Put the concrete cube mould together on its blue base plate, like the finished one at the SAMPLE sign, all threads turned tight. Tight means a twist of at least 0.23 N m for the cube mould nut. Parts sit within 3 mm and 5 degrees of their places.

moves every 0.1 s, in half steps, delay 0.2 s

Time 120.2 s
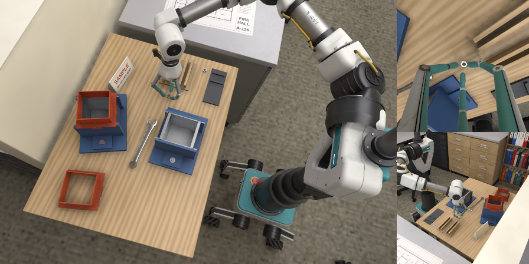C568 R493739383498600493598503518026t500480699i517510700m483509700e571639426

R504496508510516497500
hold
R502498501503502499500
hold
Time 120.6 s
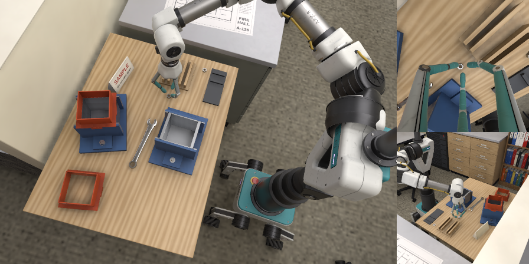C568 R494738386500600500600500504026t500480699i517509700m483509700e570636424

hold
hold
R501496496
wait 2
R498504489500490500500
R493512483499480502500
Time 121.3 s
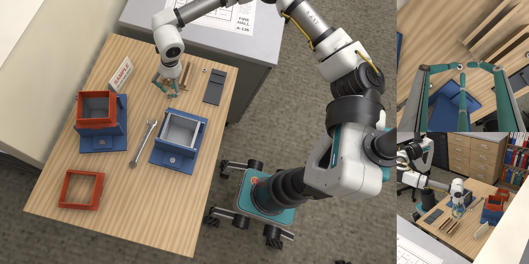C568 R494738386501600500600499504026t500480699i517509700m483509700e569636424

R493528483499480502500e484514490
R495534490499484502500
R499528496
hold
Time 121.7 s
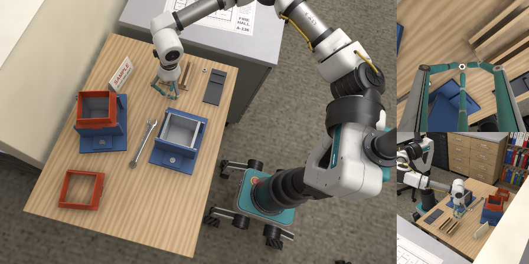C568 R493741384500600500599500513026t500480699i517509700m483509700e568637423

R503504499500500500500
hold
Rt500503500i498499500m503499500
Rt500505500i496498500m504498500
Rt500505500m504498500
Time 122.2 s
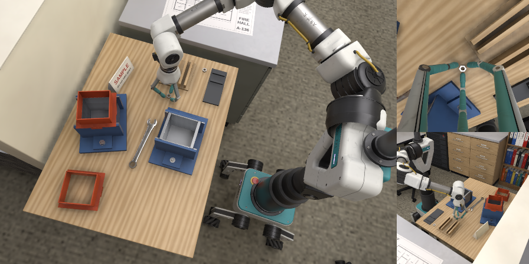C568 R493744384500600500599500515026t500480699i517509699m483509700e567638422

Rt500505500i496498500m504497500
Rt500505500i496498500m504498500
Rt500501500i496498500m505497500
Rt500502499i497498499m503498499
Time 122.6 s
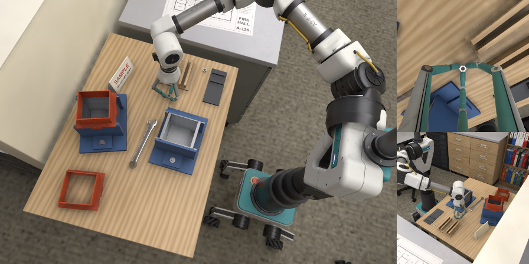C568 R493744384500600500599500515015t500486700i512507700m488507700e567638422

Rt500506497i492495496m508495496
Rt500508497i491495496m509495496
hold
hold
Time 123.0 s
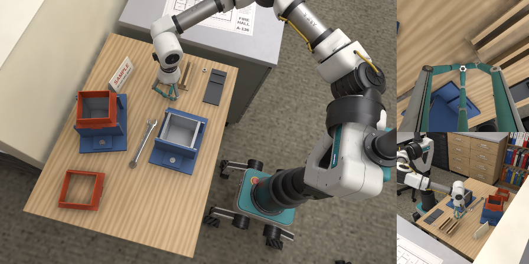C568 R493744384500600500599500515013t500487699i511506699m489507699e567638422

R505482493i492495497
R509466486497498501500
R526452465490498503500
R544450442486496503500
R560454422482496504500
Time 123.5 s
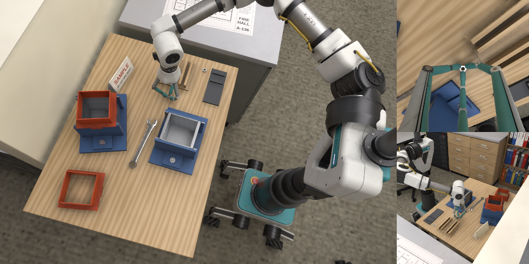C568 R493742384500600499599500515013t500488699i511507699m489507699e568637423

R568460412481494506500
R565472415481494506500
R557480423483496505500
R546490438486496503500e521504514
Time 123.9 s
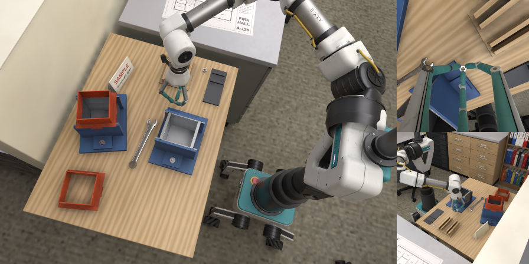C568 R501735372497599490598504517013t500488699i511506699m489507699e574635427

R537496452489498502500
R523498470
hold
hold
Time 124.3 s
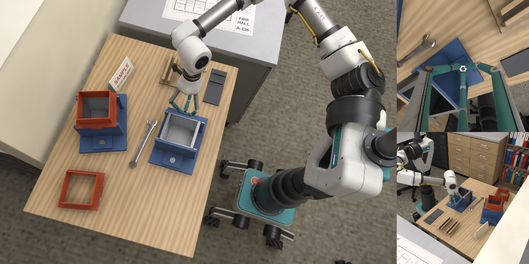C568 R510733360494598482598509519013t500488699i511506699m489507699e578635429

hold
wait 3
Rm508494497
hold
hold
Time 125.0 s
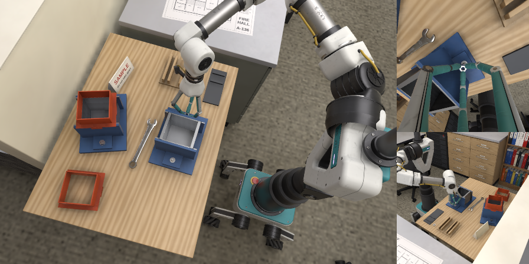C568 R511733359494598480598509519013t500488699i511506699m489507699e578635430

hold
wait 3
R501502498
R501506498500498500500
R501508496
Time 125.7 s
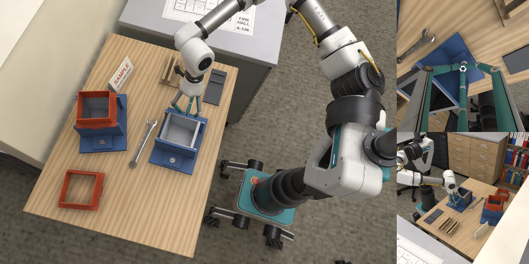C568 R511733359494598480598509519013t500488699i511506699m489506699e578635430

R501508496
R501508496
R503508499
R501510498
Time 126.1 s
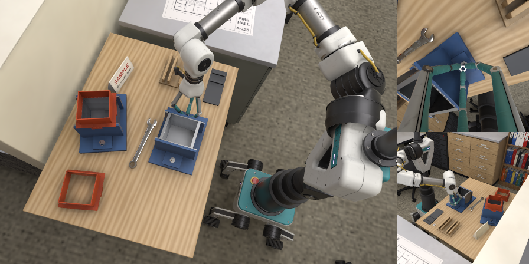C568 R511734359495598480598509520013t500488699i511506699m489506699e578636430

R501510498
R501510498
R503508499
R503504499
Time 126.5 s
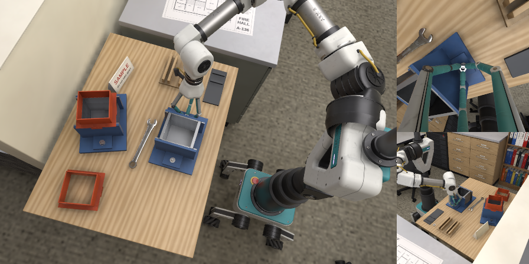C568 R511736359495598480598509520013t500488699i511507699m489506699e578637430

hold
R501498498t500506499i493496498m510496497
hold
hold
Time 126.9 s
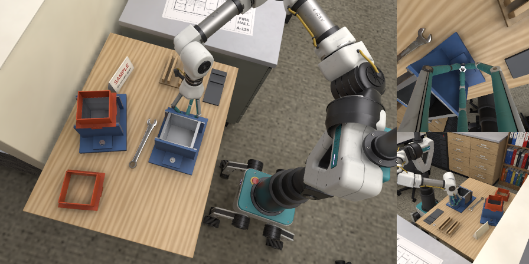C568 R511737359495598480598509520013t500487699i510506699m488506700e578638430

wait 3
R503498499
hold
hold
R503502499t500503499i497498499m505497498
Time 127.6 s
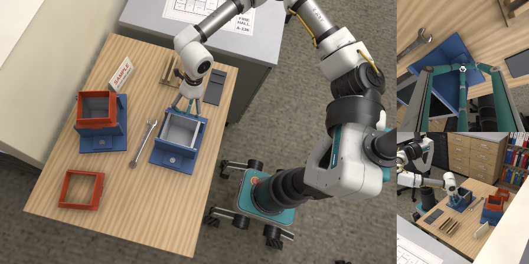C568 R511737359495598480598509520013t500487700i511506699m488506700e578638430

R504504501t500501500i500501500m501500500
R517506519502498501500t500499500i501501500m499501500
R530508536504496499500t500499500i502501500m499501500
R545506535504494499500t500499499i503501500m499501499
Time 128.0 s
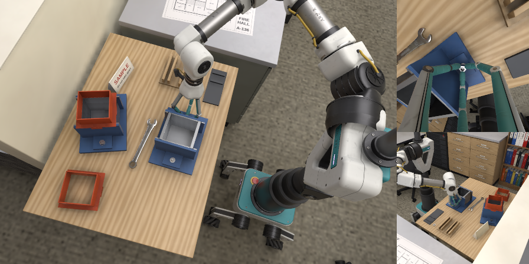C568 R511737359495598480598509520014t500486700i511506699m487506700e578638430

R552502515504492499500t500502499i503501500m498501500
R544498478t500493499i507504500m494504500
R532498452t500487500i512507500m490507500
R509498446t500489500i510506501
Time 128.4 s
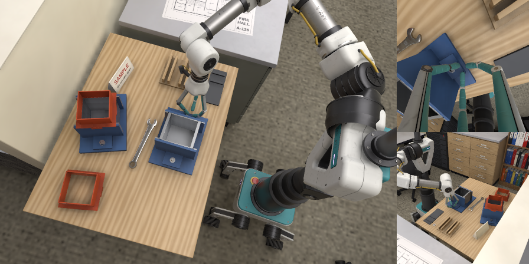C568 R517738364495598482597509523019t500484700i513508699m485508699e584638433

R488498455t500490501
R473498486t500491501i501501500
R468498518e498500499
R480498544t500499500
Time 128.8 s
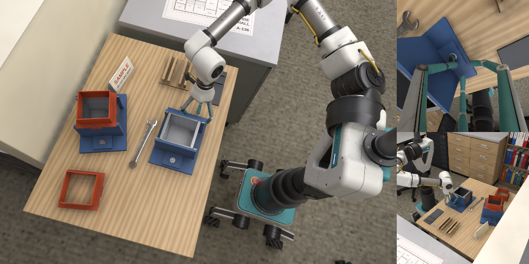C568 R520739357495598483597509524041t500475699i524514700m476514700e580638431

R494498557t500502500
R515500541t500506499
R531500513t500507499
R530498475502500501500
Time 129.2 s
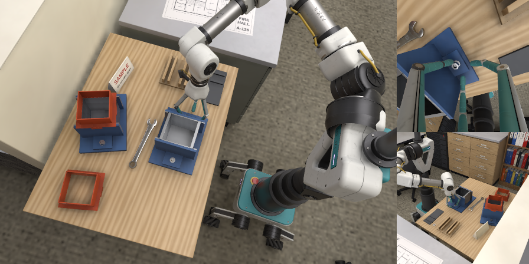C568 R516739361495598483596509525048t500466700i524514699m475514700e581638432

R522498451t500501500
R506498443t500499500
R490496445
R472496484t500493502
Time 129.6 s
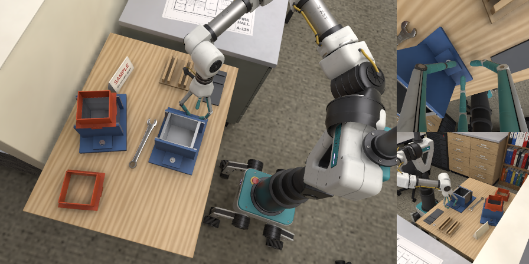C568 R520739362495598483597509524041t500477698i524514699m475514700e583638433

R468498518t500494501
R479500546t500499500
R494500557e539504522
R514500543
